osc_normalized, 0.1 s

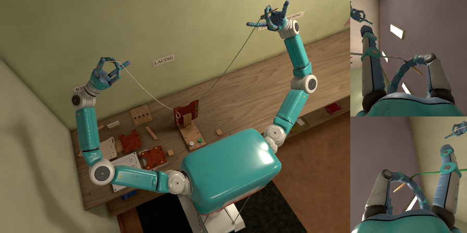R 378 -308 838, 1 80 60, -87 31 -40, 0, tips 0 -6 111, 79 0 120, 0 6 112, -82 0 119. L 385 315 840, 1 -80 60, 86 31 40, 0, tips 0 6 111, 85 0 118, 0 -6 112, -79 0 120. Base. Camera -244 330 1379, 51 -17 -84, -40 -92 -5

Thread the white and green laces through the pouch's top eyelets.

[-0.006, -0.026, 0.117, 0.054, 0.006, 0.002, 1.00, 0.000, 0.000, 0.000, 0.000, 0.000, 0.000, 0.000, 0.000, 0.000, 0.000, 0.000, 0.000, -0.010, 0.025, 0.121, -0.054, -0.002, 0.001, 1.00, 0.000, 0.000, 0.000, 0.000, 0.000, 0.000, 0.000, 0.000, 0.000, 0.000, 0.000, 0.000, 0.000, 0.000, 0.000]
